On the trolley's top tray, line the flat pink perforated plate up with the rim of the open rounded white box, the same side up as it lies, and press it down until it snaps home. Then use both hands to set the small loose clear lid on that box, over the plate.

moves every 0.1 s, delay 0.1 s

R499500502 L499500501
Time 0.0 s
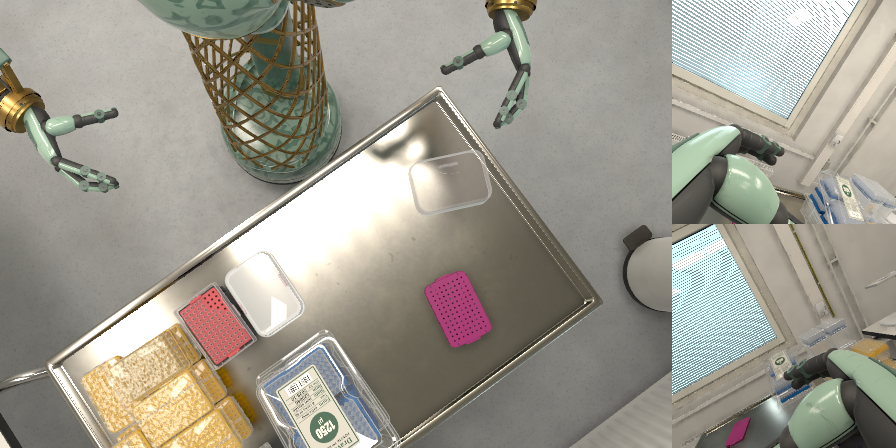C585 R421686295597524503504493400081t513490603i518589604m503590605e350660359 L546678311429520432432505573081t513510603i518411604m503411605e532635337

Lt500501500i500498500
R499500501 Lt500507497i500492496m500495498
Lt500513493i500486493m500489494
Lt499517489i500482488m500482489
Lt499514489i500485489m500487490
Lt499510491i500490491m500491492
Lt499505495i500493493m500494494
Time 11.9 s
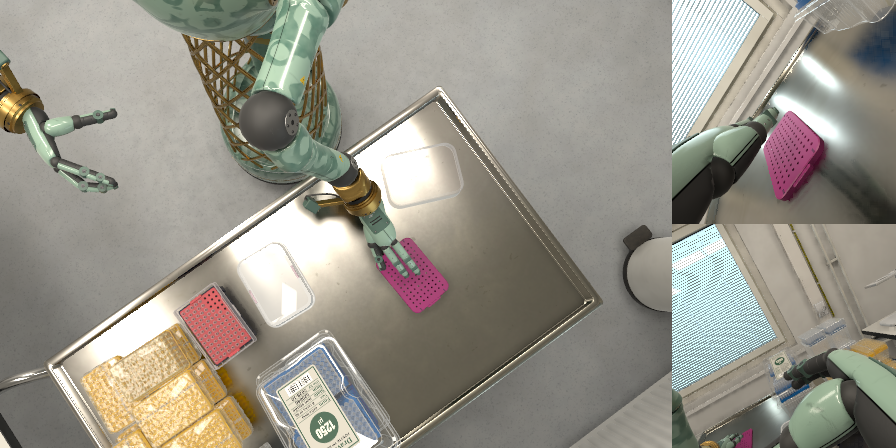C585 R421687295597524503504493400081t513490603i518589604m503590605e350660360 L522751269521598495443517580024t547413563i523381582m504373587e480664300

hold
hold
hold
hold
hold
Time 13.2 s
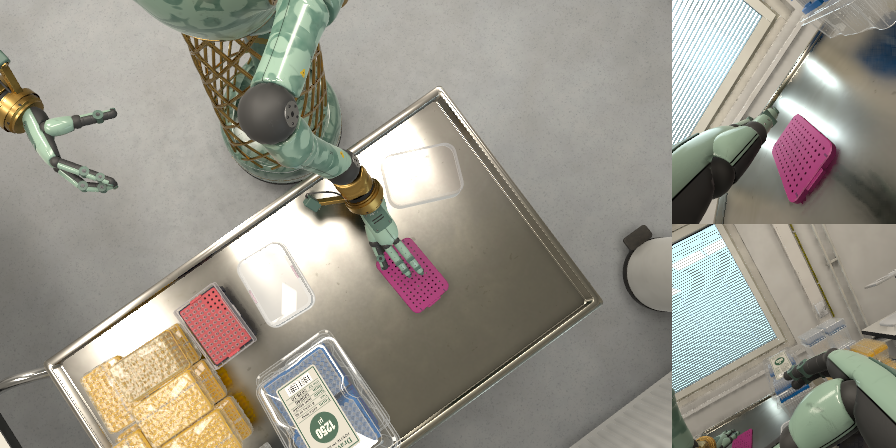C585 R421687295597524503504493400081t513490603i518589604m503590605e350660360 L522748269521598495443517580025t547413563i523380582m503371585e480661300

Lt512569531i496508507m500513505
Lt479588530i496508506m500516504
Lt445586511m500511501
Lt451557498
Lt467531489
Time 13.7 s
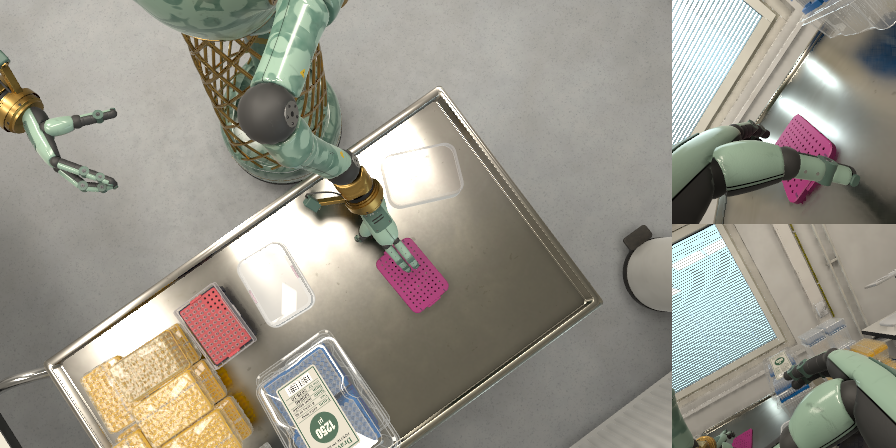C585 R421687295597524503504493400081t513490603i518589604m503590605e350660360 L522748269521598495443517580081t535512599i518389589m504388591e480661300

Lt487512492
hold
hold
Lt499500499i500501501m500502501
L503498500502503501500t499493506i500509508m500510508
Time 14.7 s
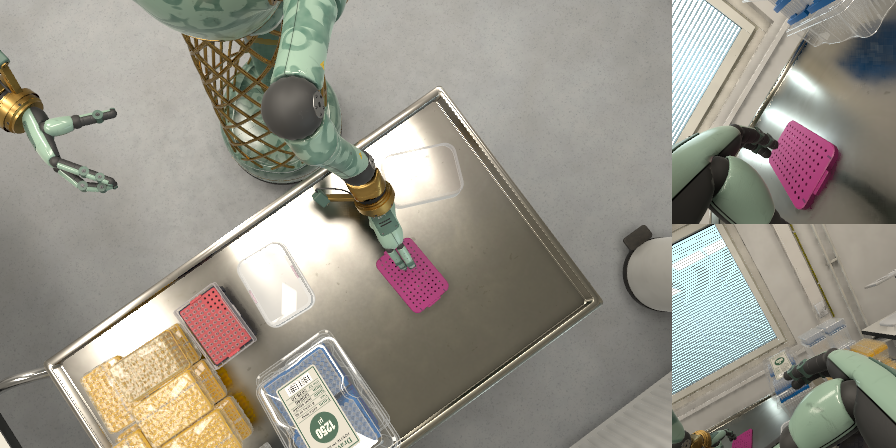C585 R421687295597524503504493400081t513490603i518589604m503590605e350660360 L524746268517599499456508589081t513520598i518403599m504402600e490655301

L507494497503517504500t500496502i500510504m500506502
L506495496502517504500t500503498i500501500m500501500
L505497496500517504500t500499501i500501500
L504498496499518504500t500502499i500495498e534501510
L504499496499518503500t501499501e534503512
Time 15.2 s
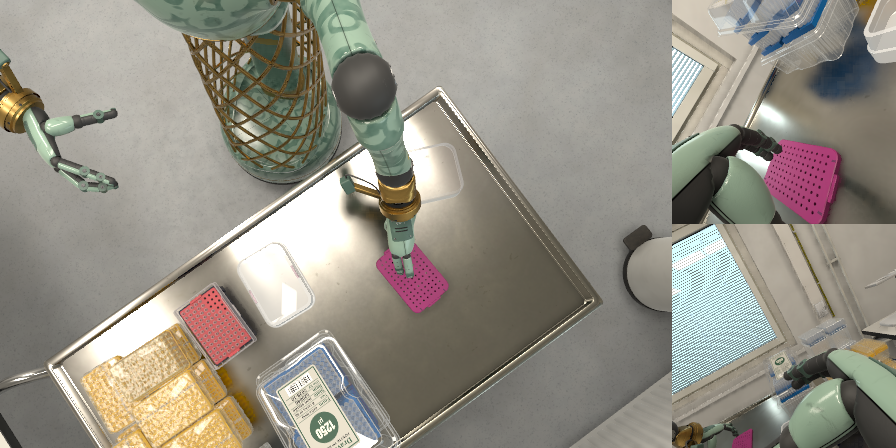C585 R421686295597524503504493400081t513490603i518589604m503590605e350660360 L527743265510600500486502599081t513519599i518407601m504405602e510649305

L503500497498517503500t500500499m500499500
L502500497497517503500t500499500
L502500496497518502500t499500500
L503501495497518500500e536521521
L504501495497517499500e510513502
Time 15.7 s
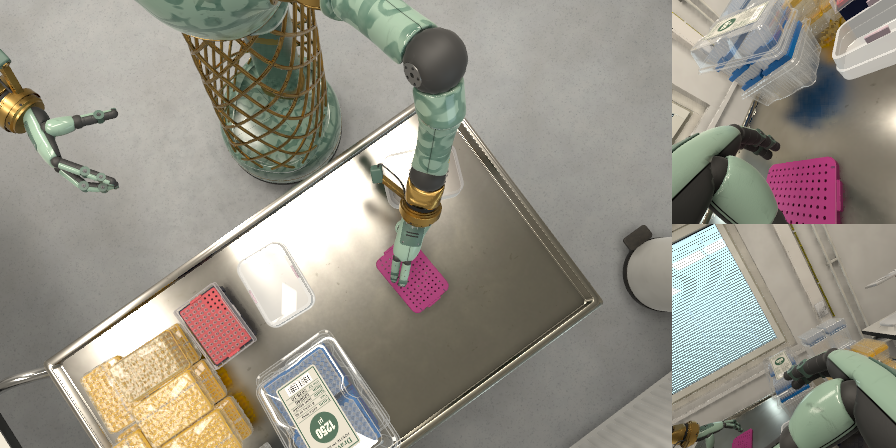C585 R421686295597524503504493400081t513490603i518589604m503590605e350660359 L528743262503600494520505598081t513517599i518404600m504403601e531654315

L502501496498518499500e490507486
L498503498500519499500
L497503498500518498500
L499503498500518497500
L500503497500518496500
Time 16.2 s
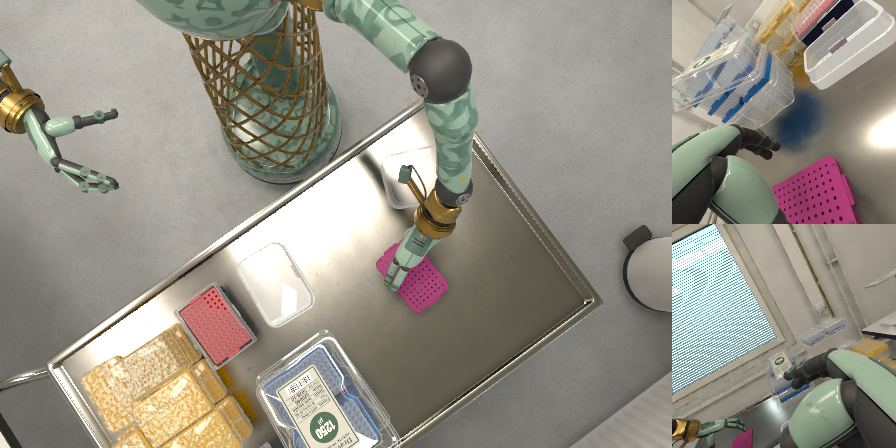C585 R421687295597524503504493400081t513490603i518589604m503590605e350660359 L529744259503599490551507585081t512518600i518404600m504403601e530658312

L500504498500517496500
L500507498501515496500
L499511498501512497500
L499515499500508498500
L499515500499504499500
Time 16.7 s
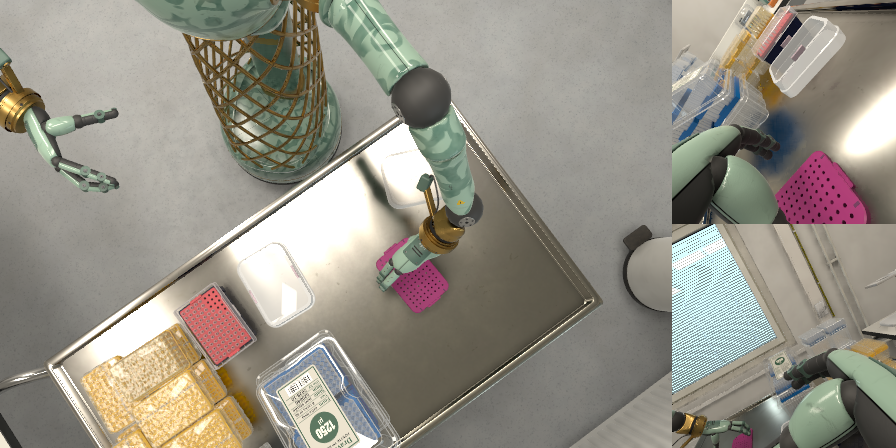C585 R421686295597524503504493400081t513490603i518589604m503590605e350660359 L530748257506599491575502566081t512518600i518404600m504403601e526666306

L500509502
L499503502
L499500502
hold
hold
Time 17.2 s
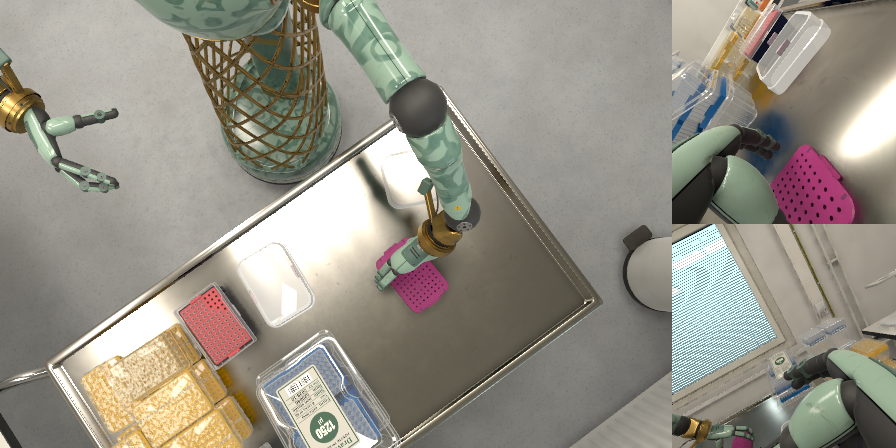C585 R421686295597524503504493400081t513490603i518589604m503590605e350660360 L530753257507599490577502564081t512518600i518404600m504403601e526670305

hold
L499499501
L498498501
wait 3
L499501502
L499503503
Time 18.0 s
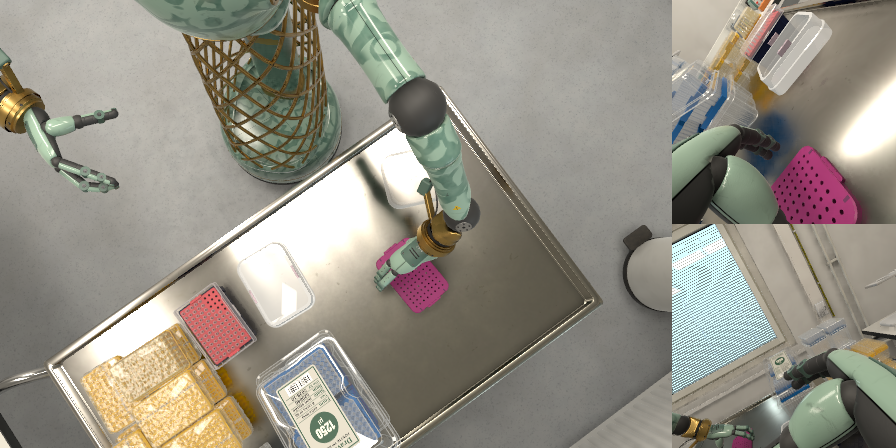C585 R421686295597524503504493400081t513490603i518589604m503590605e350660359 L529752257507599490577502564081t512518600i518404600m504403601e526670305

L499503503
L499503503501501499500
L499504502
L499504502500500500500
L499504502
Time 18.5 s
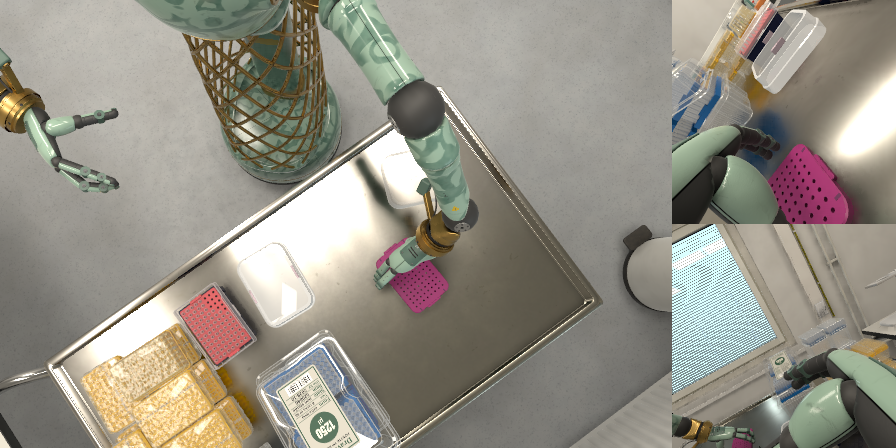C585 R421686295597524503504493400081t513490603i518589604m503590605e350660359 L529754257507599491578500563081t512518600i518404600m504403601e525672305

L499504502
L500504502
L500504501
L499504501
L499504502
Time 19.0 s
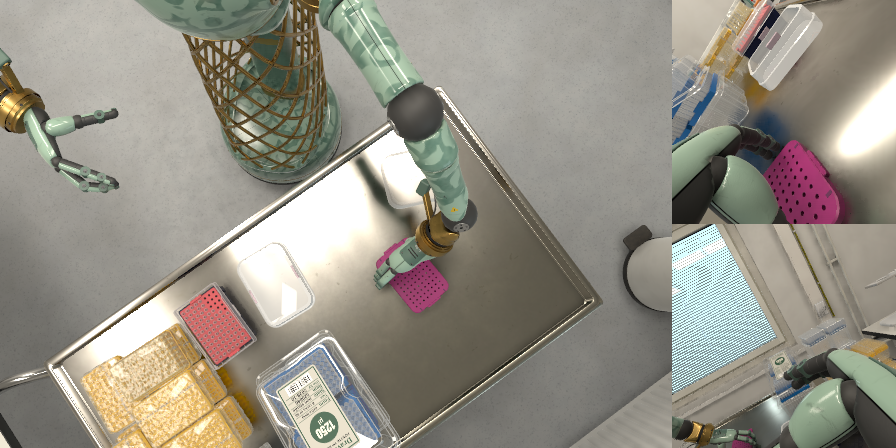C585 R421686295597524503504493400081t513490603i518589604m503590605e350660359 L530757257507599490577501563081t512518600i518404600m504403601e525674305

L499505502
L499500501500500500500t501500500
hold
hold
hold
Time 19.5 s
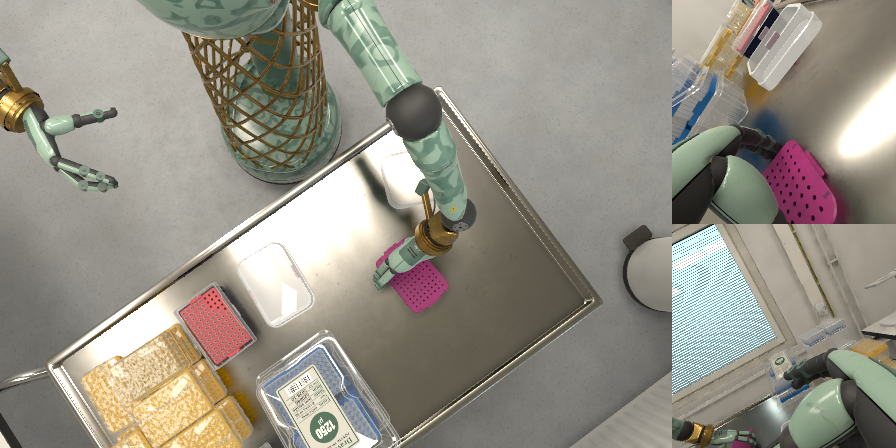C585 R421686295597524503504493400081t513490603i518589604m503590605e350660359 L529758257507599490577501563081t512518599i518404600m504403601e525675305

Lt501499500
hold
Lt500497502i500503502m500503502
L499499502t500489505i500511505m500511504
Li500513505m500512504
L500499502t500487504i500512503m500513503
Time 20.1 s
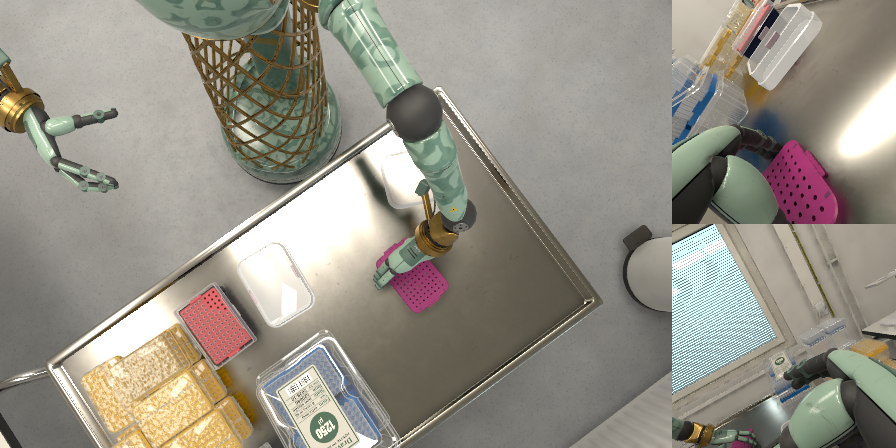C585 R421686295597524503504493400081t513490603i518589604m503590605e350660359 L529757257506599490577501563081t513517600i518406602m503404602e525675305

L501500502t500495501i501500500m500499500
Lt500490503i500504502m500501501
Lt501483504i500510503m500503501
L500500502t501480504i499515504m500507501
hold
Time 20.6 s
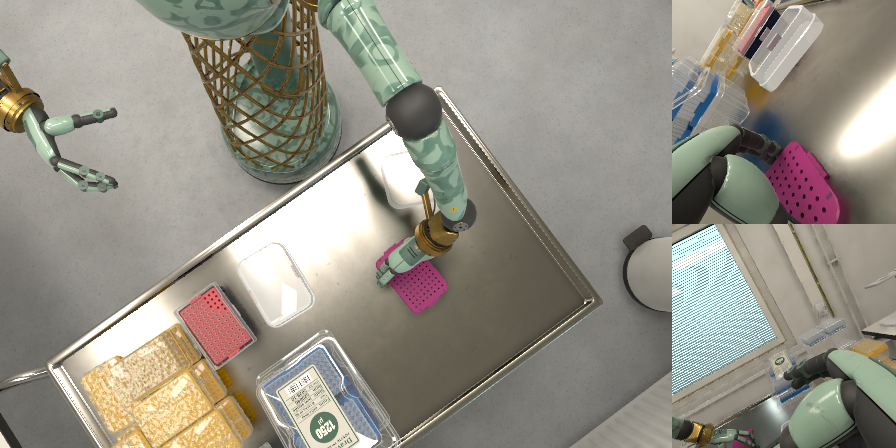C585 R421686295597524503504493400081t513490603i518589604m503590605e350660359 L529756257507599490577501563081t512507604i518413605m503412605e525674305

L500501501t501478503i499518503m500508501
hold
L499493502
L497481502
L487470500500501499500
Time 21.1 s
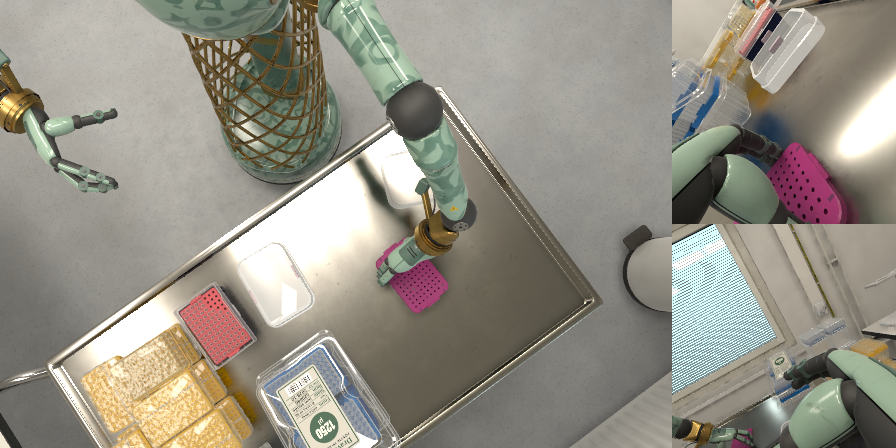C585 R421687295597524503504493400081t513490603i518589604m503590605e350660359 L529754257507599490577501563081t512507604i518414605m503414605e525673305

L474464501500502499500
L463465505499503500500
L456471511499503500500
L452483516499503500500e489473508
L451493519500503500500e496483508
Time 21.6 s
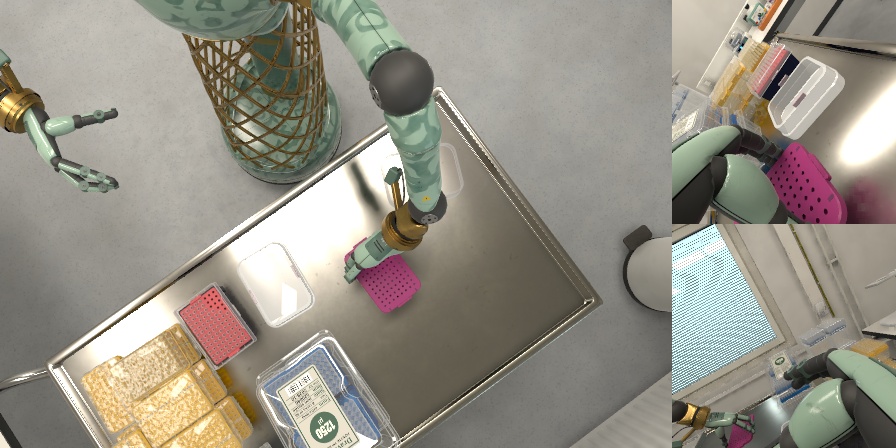C585 R421686295597524503504493400081t513490603i518589604m503590605e350660360 L512738260508599489580501560081t512507604i518415605m503414605e519653307

L450498513500504500500
L449500504500504500500
L450501492500504500500
L452501482499504500500
L457502480499503501500
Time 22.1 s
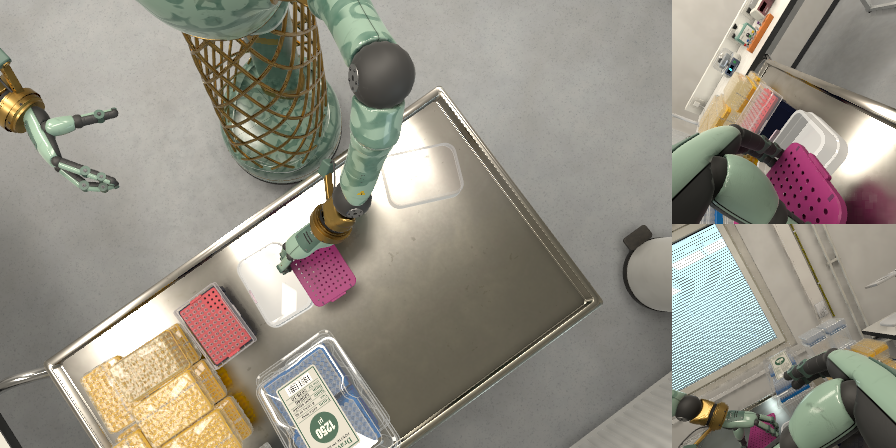C585 R421686295597524503504493400081t513490603i518589604m503590605e350660359 L484737261509599488584499554081t512507604i518415605m503414605e513648307

L462504483499502501500
L471506490499502501500
L480507496
L489505500
hold
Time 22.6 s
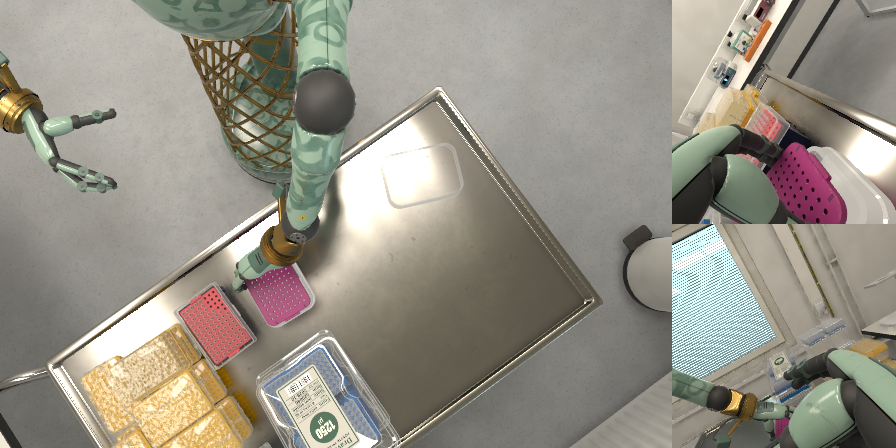C585 R421687295597524503504493400081t513490603i518589604m503590605e350660360 L467739254508599487586500551081t512507604i518415605m503414605e497652301

hold
hold
hold
hold
L502501502
L503501502
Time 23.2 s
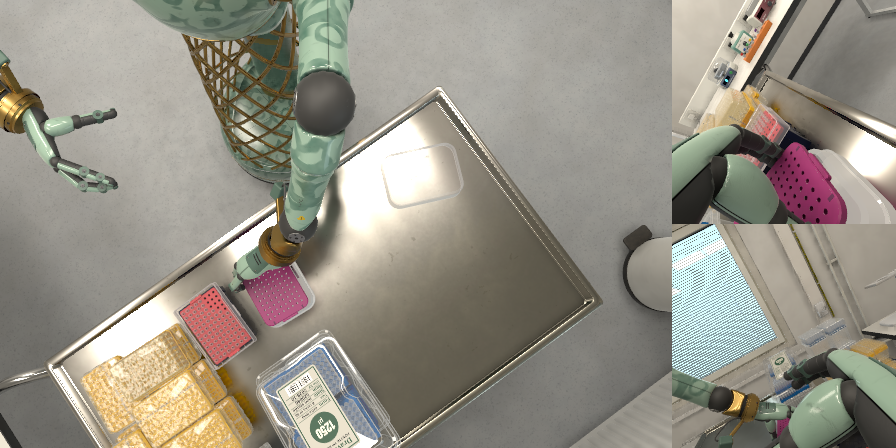C585 R421687295597524503504493400081t513490603i518589604m503590605e350660360 L467740254507599487586501551081t512507604i518415605m503414605e497653301

L503501503
hold
hold
hold
L500501502501500500500
L500503502502500501500
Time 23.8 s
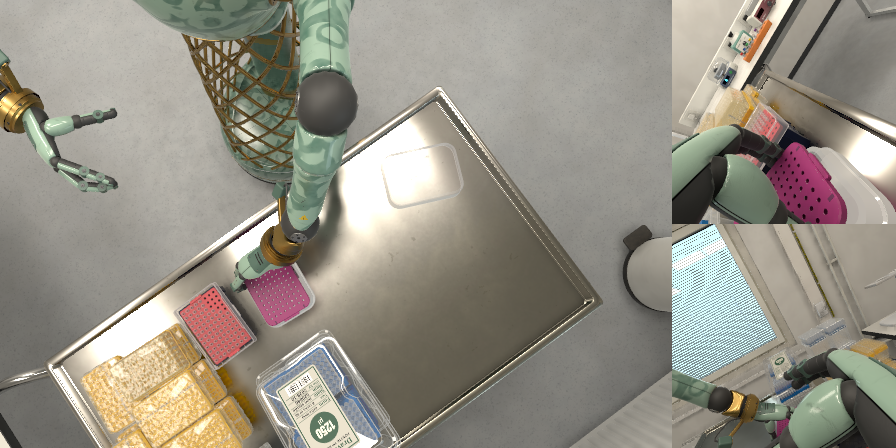C585 R421687295597524503504493400081t513490603i518589604m503590605e350660360 L468740254507599487586501551081t512507604i518415605m503414605e498653301

L500504503
L501505502
L501506502500499501500
L501506502
L501505502500500500500
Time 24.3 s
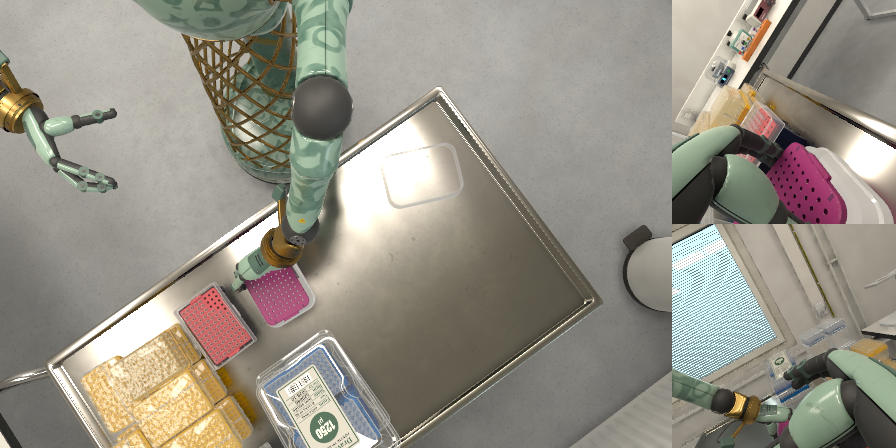C585 R421687295597524503504493400081t513490603i518589604m503590605e350660360 L467742254506599489586500552081t512507604i518415605m503414605e497655300

L501505503
L501504503
L501504502
L501504502
Le502505498
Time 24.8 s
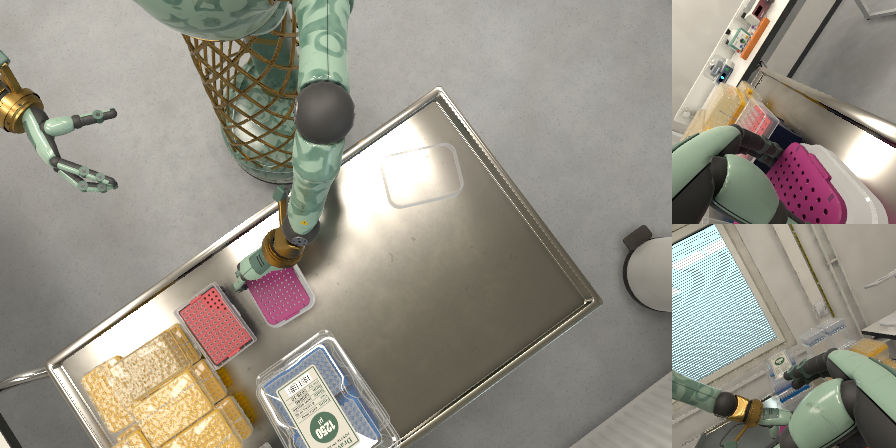C585 R421687295597524503504493400081t513490603i518589604m503590605e350660360 L467745254506599489586500552081t512507604i518415605m503414605e497657299

L501502503
hold
L501500502
hold
L501501502
